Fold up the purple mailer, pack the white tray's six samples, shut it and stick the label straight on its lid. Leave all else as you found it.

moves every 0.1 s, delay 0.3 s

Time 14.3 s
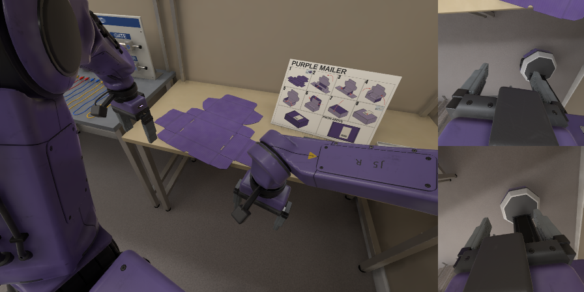C545 R520612302500600500587500450094e584532253 L435595357500600500587500450094e458505284 E530545

hold
R500497500 L500497500
R500491500e500491500 L500490500e500491500
R500481500e500482500 L500481500e500482500
R500472500e500474499 L500472500e500474499
R500469499e500472499 L500470499e500473498
R500471500e500473499 L500470500e500474498
R500474500e500474500 L500473500e500474499
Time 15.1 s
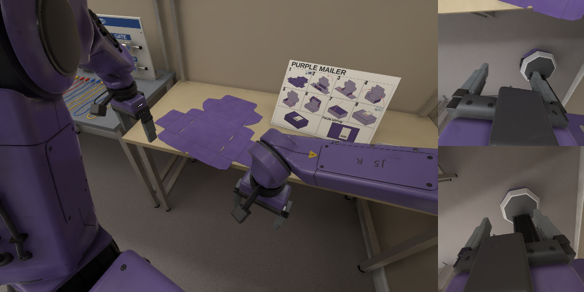C545 R520612302500600500587500450094e584532253 L435594357500600500587500450094e458505284 E530545

R500478500e500476501 L500478500e500475501
R500484500e500480502 L500485500e500478503
hold
hold
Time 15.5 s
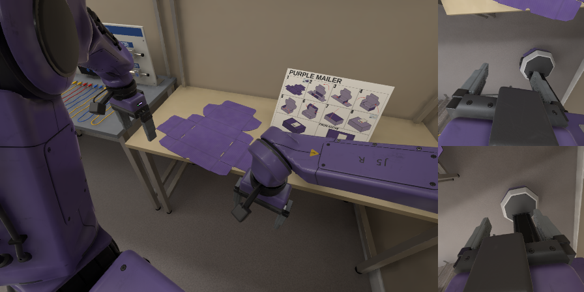C545 R520611302500600500587500450094e584532253 L435593357500600500587500450094e458505284 E530545

hold
hold
hold
hold
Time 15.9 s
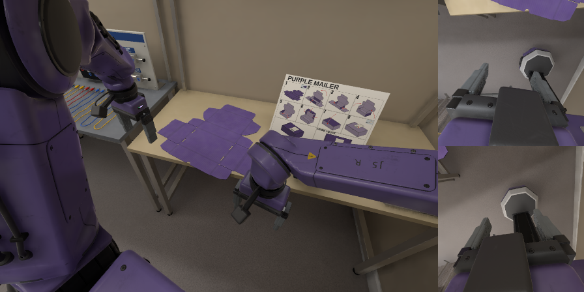C545 R520613302500600500587500450094e584532253 L435595357500600500587500450094e458505285 E530545

B504500502
B514500506
B530500513
B545501520
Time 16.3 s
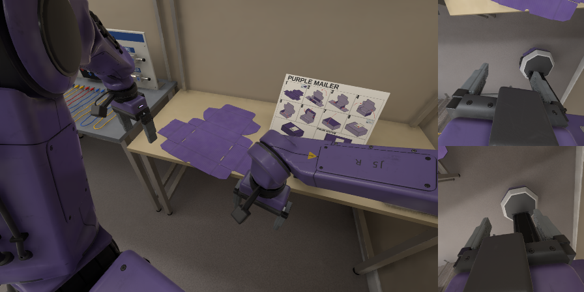C545 R520612302500600500587500450094e584532253 L435595357500600500587500450094e458505285 E530545

B556501525
B562502528
L500501501 B563502527
B559502526
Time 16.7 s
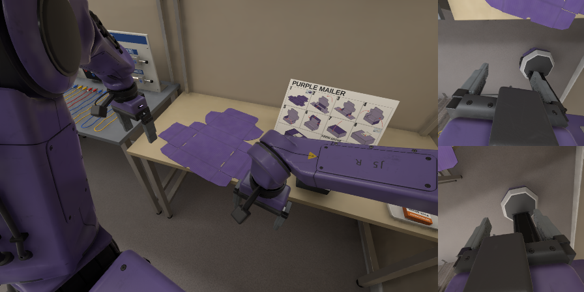C545 R520612302500600501587500450094e583532251 L435594358500600500587500450094e457505284 E530545

B550501520
B537501516
B521500509
B510500507
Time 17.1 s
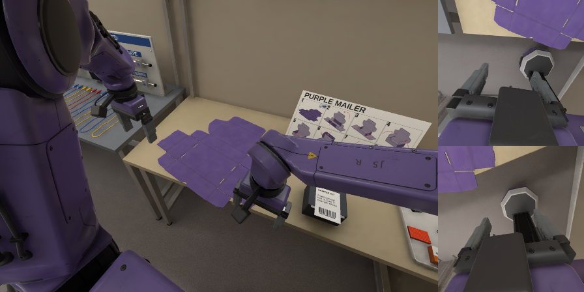C546 R520612302500600500587500450094e583532249 L435595357500600499587500450094e457505282 E530545

B511500516
B521501535
L500501502 B533502553
R501503507 B541503564
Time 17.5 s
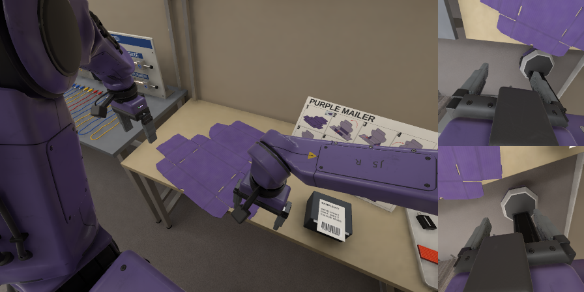C545 R520612302500600500587500450094e584532252 L435595357500600499587500450094e458505284 E530545

L500503505 B545503569
B545503568
B540502562
B533502551
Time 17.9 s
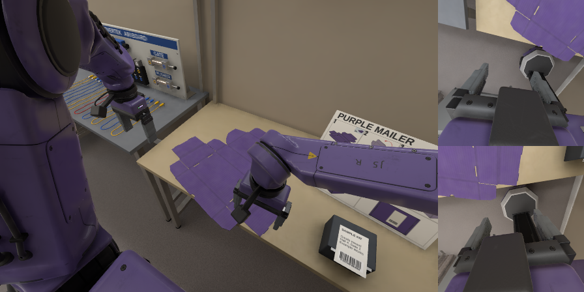C545 R520612302500600500587500450094e583532248 L435595357500600500587500450094e458505283 E530545

B522501535
L501499499
R501499497 L502499499
hold
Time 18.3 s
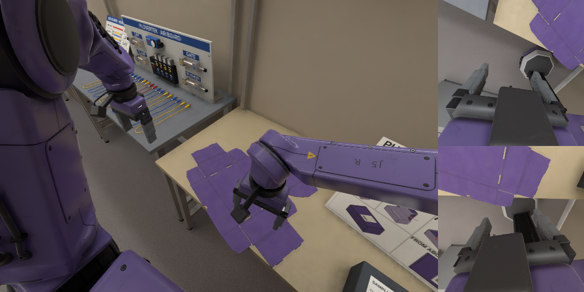C545 R520612302500600500587500450094e584532250 L435595357500600499587500450094e458505283 E530545

hold
hold
R500501503
hold
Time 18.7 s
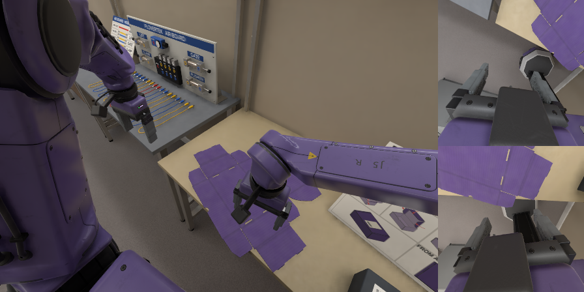C545 R520612302500600500587500450094e584532254 L435595357500600500587500450094e458505285 E530545

hold
hold
L500499499
hold
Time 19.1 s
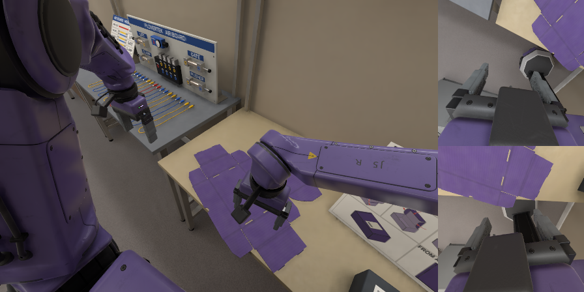C545 R520612302500600500587500450094e584532253 L435595357500600499587500450094e458505284 E530545

hold
L500500500 E492501
E469505
E436510
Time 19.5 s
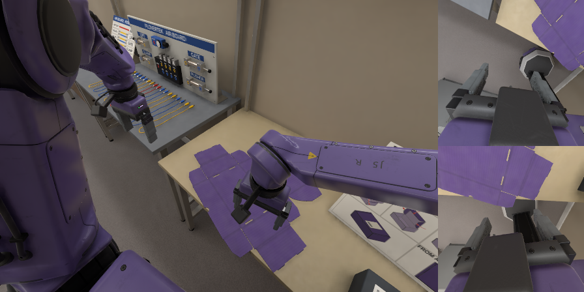C545 R520612302500600500587500450094e584532253 L435595357500600500587500450094e458505284 E530545

E401515
E377519
E368520
E377518
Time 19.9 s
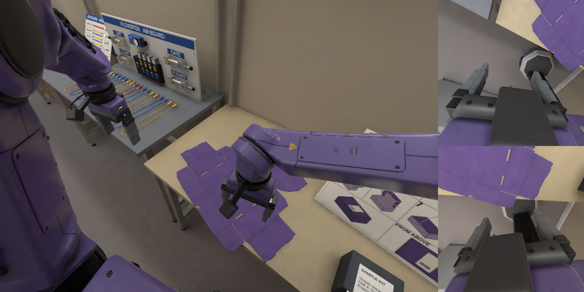C547 R510612305500600500593500463094e580532265 L418594348500600500593500462094e450504279 E522546

E403514
E440509
hold
hold
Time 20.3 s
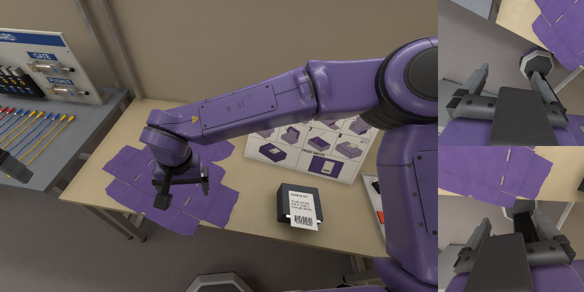C551 R471610302500600500599500513094e551530302 L370593295500600500599500513094e432503250 E493551

hold
hold
hold
hold
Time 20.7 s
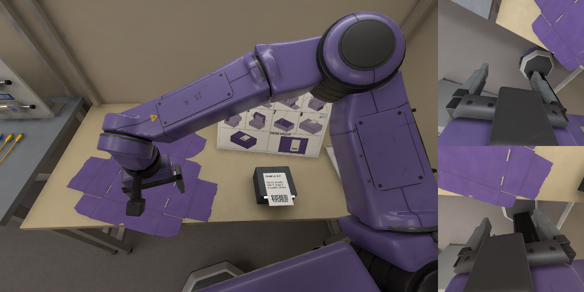C552 R460610298500600500596500528094e539530310 L361592275500600500596500528094e429502241 E484552

hold
R499500501501501501500
R496500504502502502500
R492500509504503504500
R487501514506505507500
R482500518508507510500
R477499522509509514500
R472496525510510517500e502505504
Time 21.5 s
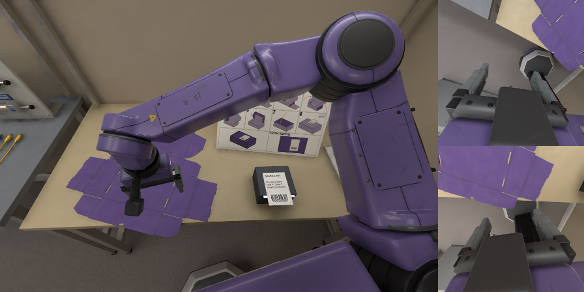C552 R459610299498600502597501526094e539530310 L361592275500600500596500528094e429502241 E484552

R467493528510510520500
R463489528510511523500
R459485528509511527500
R456481525508510530500
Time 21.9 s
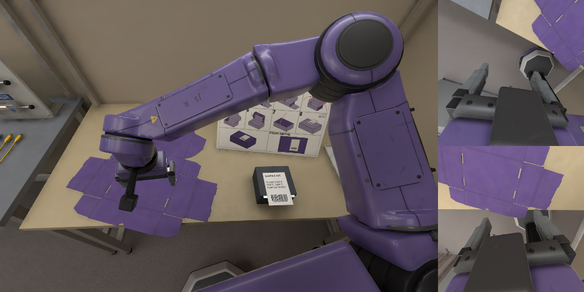C552 R451610306484598513598513517094e539530310 L361592275500600500596500528094e429502241 E484552

R454476521506508532500e502505504
R454472516503505533500e502504503
R455468509499502535500e502505503
R457466500496498535500e503506504
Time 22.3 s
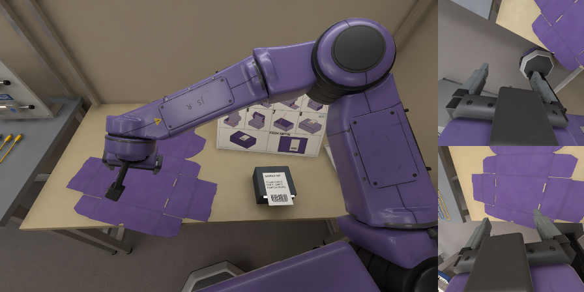C552 R438605316459587527591540508094e540532312 L361592275500600500596500528094e429502241 E484552

R461466491492494533500e503507505
R466468481489490530500e503507505
R473472473486486526500e503508505
R481478466484482521500e503509506
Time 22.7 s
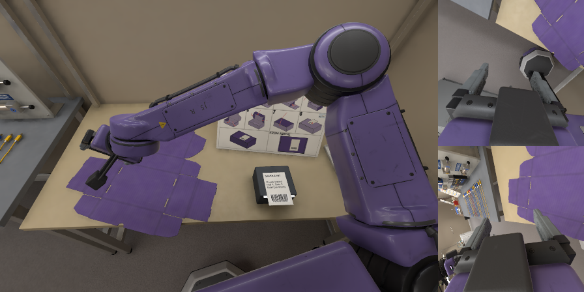C552 R422595320430565530568573504094e540534313 L361592275500600500596500528094e429502241 E484552

R489486461483479515500e504509506
R498495458483477508500
R508506458483476500500e503509505
R517516462484476493500e504508505
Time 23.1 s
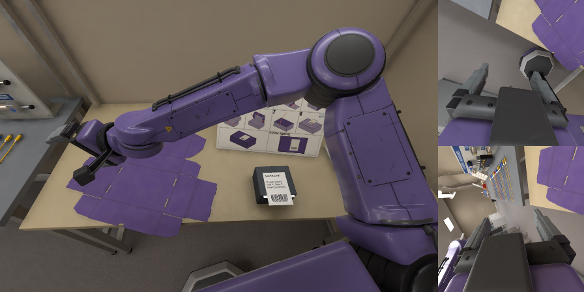C552 R411585312410542510542591499094e540536314 L361592275500600500596500528094e429502241 E484552

R525527468486478485500e503507504
R532536476490481479500e503507504
R537542486493485473500e503507504
R542547496497489470500e503507504
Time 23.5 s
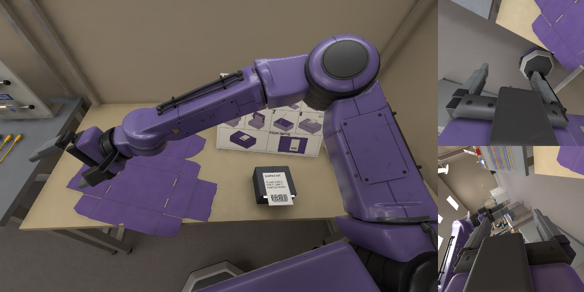C552 R412585298410536477539592491094e542538316 L361592275500600500596500528094e429502241 E484552

R545549505500493467500e502506503
R547549515504498466500e503506503
R548547524507502466500e501505502
R547543531510505467500e501504502
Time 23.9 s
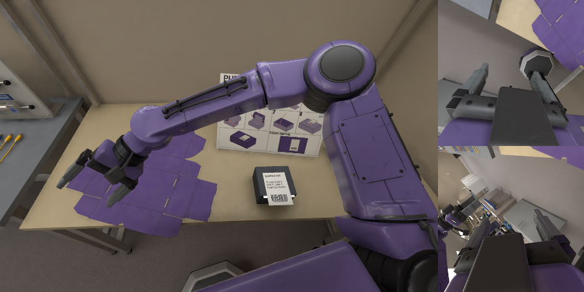C552 R424599292429556457565576492094e543541317 L361592275500600500596500528094e429502241 E484552

R545538536512508469500e501504502
R542531539514510472500e501504502
R539526541516511476500e501503501
R535520540516511479500e501502501
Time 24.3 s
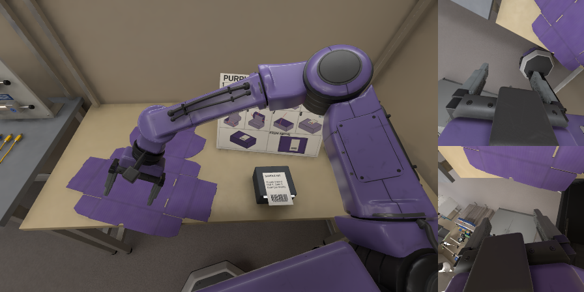C552 R440615298457581461589546496094e544543318 L361592275500600500596500528094e429502241 E484552

R531515537515511482500e500502501
R526510533514510485500e500502501
R521508528512509489500e500501500
R516505523510507492500e500501500
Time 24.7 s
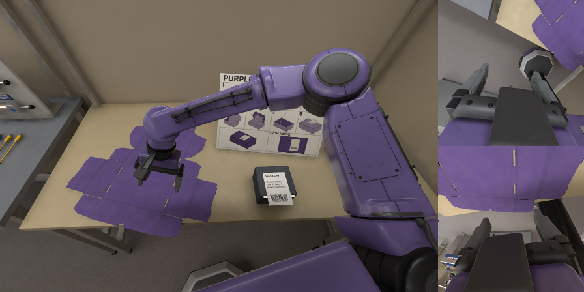C552 R454625312480596480598518490094e544545319 L361592275500600500596500528094e429502241 E484552

R512503517508505494500
R507501510505503496500e499500500
hold
hold
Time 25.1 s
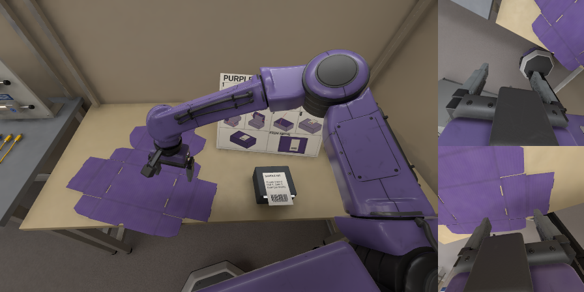C552 R462628322493600496598506480094e545545319 L361592275500600500596500528094e429502241 E484552

hold
hold
L501502502499501500500
L504507507497503499500e494502505
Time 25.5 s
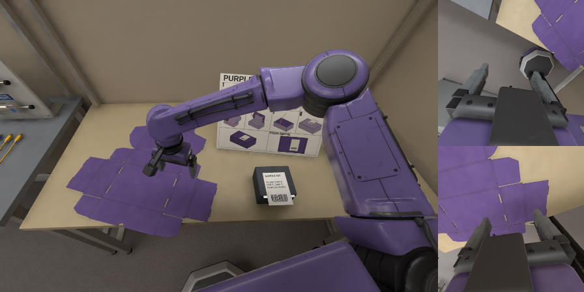C552 R464628325497600501597503478094e545545319 L361592275500600500596500528094e429502241 E484552

L507515514493507498500e489505510
R500500501 L512524522490511497500e482508515
L516533530488515497500e477513520
L521539537487518497500e472516523
L527543543487520497500e468521526
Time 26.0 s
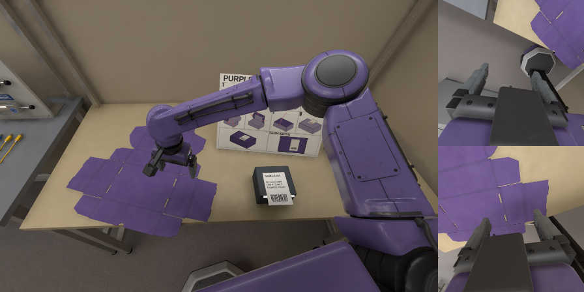C552 R464628325497600501597504478094e544545320 L363595278501600495597500523094e428503242 E484552

L532545549489522497500e465526527
L537545554493522497500e464530527
L540543558497520497500e463534524
L541538560502517497500e463537522
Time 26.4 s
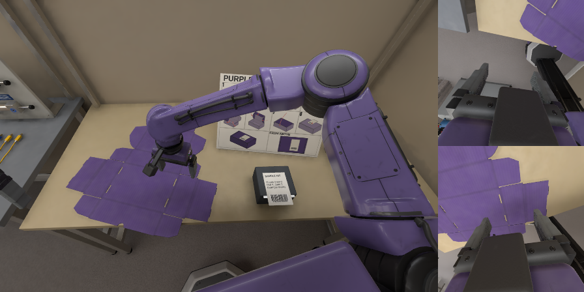C552 R464628325497600501597504478094e545545319 L370609291502597478600498502094e418508250 E484552

L539532560506514497500e464539518
L534524559509510497500e466539514
L527516556512505497500e468539510
L518508552513501498500e471536505
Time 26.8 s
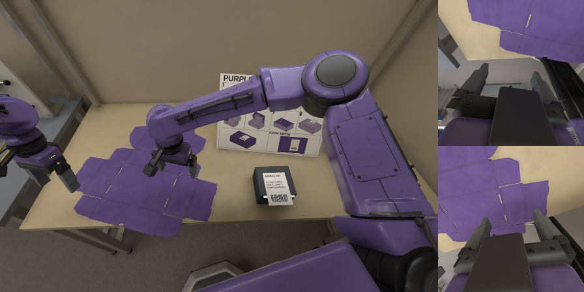C552 R464628325497600501597504478094e545545319 L384624311500596473597494478094e406520259 E484552

L509503546514497498500e474533502
L502499539512495499500e478529500
L497498531511494499500e481524498
L495497523508495499500e486519498
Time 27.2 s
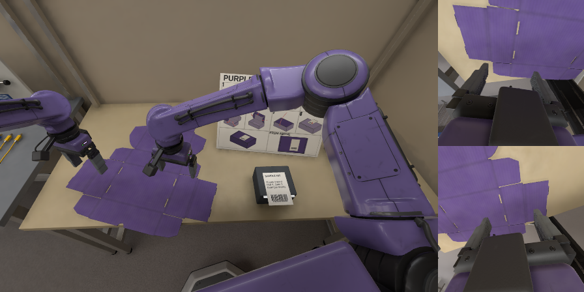C552 R464628325497600501597504478094e545545319 L392629330501599485596494471094e395533264 E484552

L495497515506496499500e491511498
hold
hold
hold
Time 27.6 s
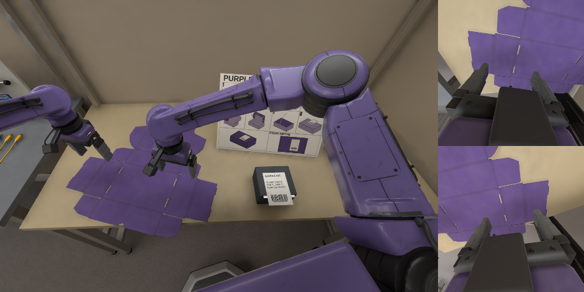C552 R464628325497600501597504478094e545545319 L392629341503600497597496477094e388543264 E484552

R503510516 L503510516
R506520532 L505520533501500500500
R508530545e502528509 L507531545
R508535545 L507536546
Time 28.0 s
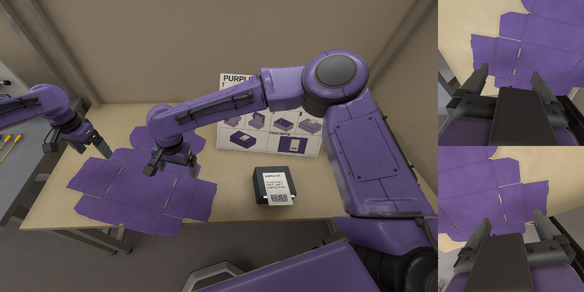C552 R464629325497600501597504478094e544545319 L391628342503600499597496478094e387544264 E484552

R507542535 L507542536
R505544523 L505545524
R502533511e496521503 L503534511
Re497513502 L501518505
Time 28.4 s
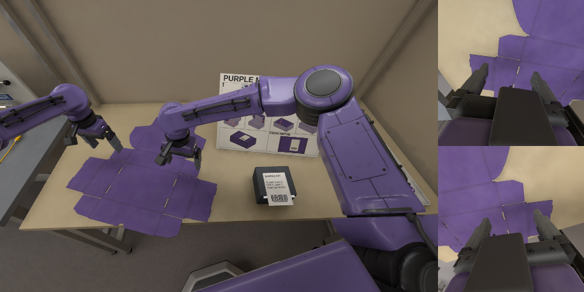C553 R466639339497600500597503478094e545553321 L393639356504600499597496478094e395555275 E484552

R500504501
hold
hold
R500514500 L500514500
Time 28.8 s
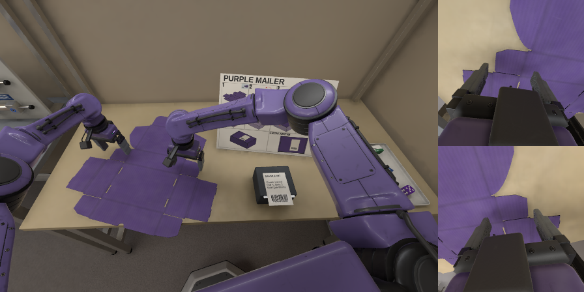C552 R467649344497600500597503478094e543561323 L394649360504600499597496478094e403568282 E484552

R499526500501501500500 L499527500
R499530500 L500530499
R497520501 L501520500
R497509501 L503509499
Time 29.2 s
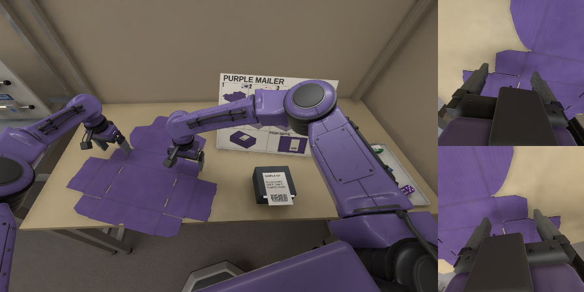C552 R467651344497600501597503478094e543561323 L394651361504600500597497478094e403568282 E484552

R496502500 L505503498
R494502500 L506501499
R493502501 L505500500
R494499501 L503498500500500500500
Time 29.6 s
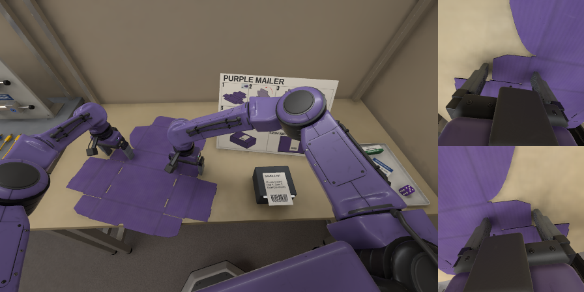C552 R466658344497600501597503477094e540565323 L394658361503600500597497478094e405574283 E484552

R496495501e502500500 L502494500
R497490501e504497500 L503489500
R496484500e501494500 L505484499
R494480500e501491499 L507481498
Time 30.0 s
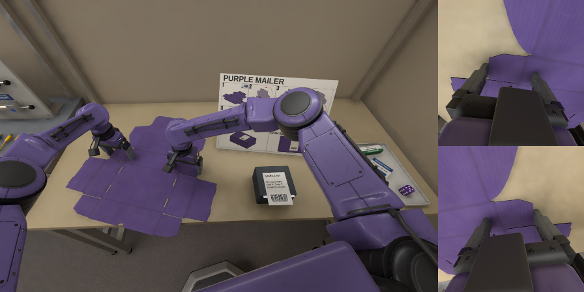C552 R465658344497600501597503477094e539565323 L396658360503600500597497478094e405572283 E484552

R491478501 L509479497
R487478502 L512480497
R484478503 L516480496
R481481504 L519482496
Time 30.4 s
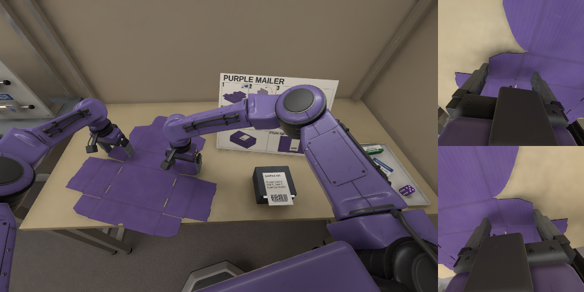C552 R464652345497600501597503477094e539564323 L397652360502600500597498478094e403568282 E484552

R479483505 L521485495e496484496
R482488504 L518490496
R485493503500500502476 L514494497499500498476
R489497503 L510498498
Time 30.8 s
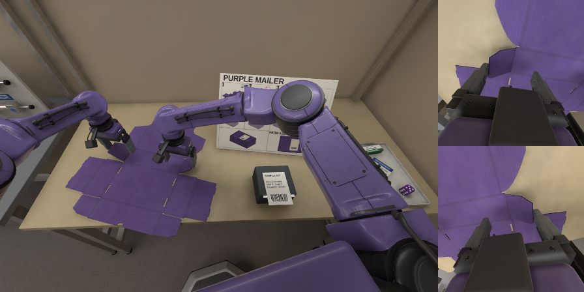C552 R460645346498600501597502477094e536561322 L401644359502600500598499478094e402560281 E484552

R489501503501500503460 L512503498499501496468
R484507504502500509474e506509503 L513507498497501490500
R479512506503500516482 L517512497495500483485
R477520506504500522500 L519519497494500478500
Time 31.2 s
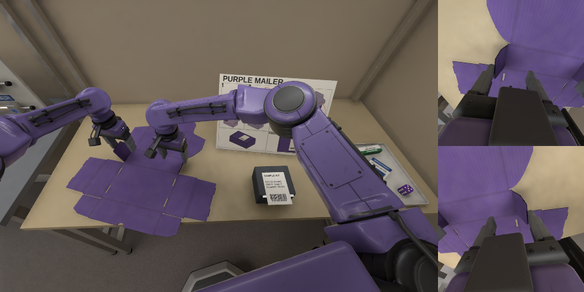C552 R455641347498600501597502477056e531560322 L405641359501600501598499478056e401557281 E484552

R479528506505500523493 L518526497494500477493
R485535505505500521500 L513533498495500478500
R486530505505500520500 L511529499496500480500
R492523502504500517500 L507523498497500484500
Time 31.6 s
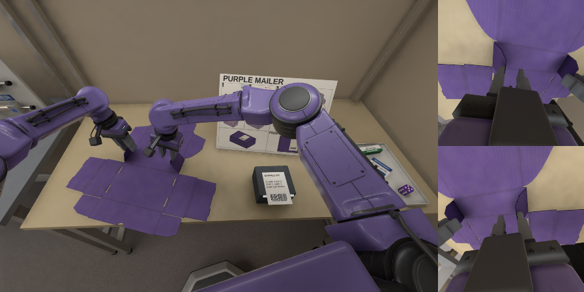C552 R449641349480598505595521478021e535562323 L412642357519598496596480478022e400560281 E484552

R496519499504499514500e515516504 L505519497498500487500
R499512499e511513501 L503513499
R500507500501500504500e506508501 L501508500499500496500
Re502502500
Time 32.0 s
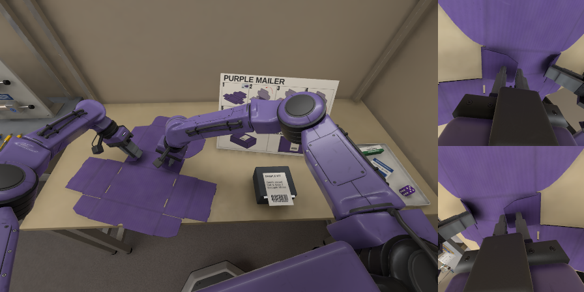C552 R445652349459591510588542479022e541568323 L416652356541591491588458480023e402574281 E484552

R500500500 L500499501500500501500
R501483500498500496500 L499482501501500505500
R504464499497500491500 L496463501502500509500
R511448497497500486500e497465497 L488448502503500513500
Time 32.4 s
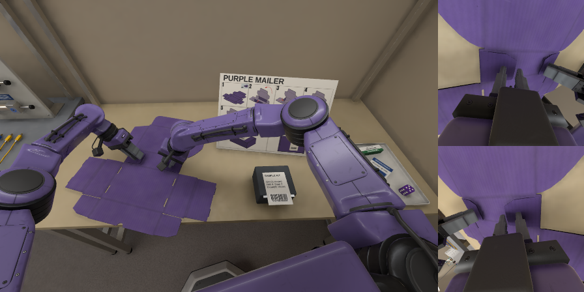C552 R445654349454588511586547480022e544571324 L416654356546588490586453480022e405580283 E484552

R521447492497500483511e501464496 L479447502504500516510
R535459485496500482500 L463459502504500517500
R545474479496500483521 L451475501504500517522
R549492469496500485500 L443493493503500514500e484489489
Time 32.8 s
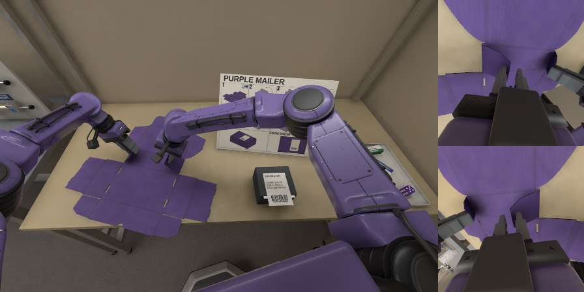C552 R447642348464593509590537479025e544564323 L414642356535593492591464479024e401568280 E484552

R545504461497500488513 L442505485502500511513e478495484
R543511454497500490500e521486497 L442511478502500509500
R541514453497500491513e518488497 L443514476502500509513
R540516453497500491500e515490497 L445516476502500508500
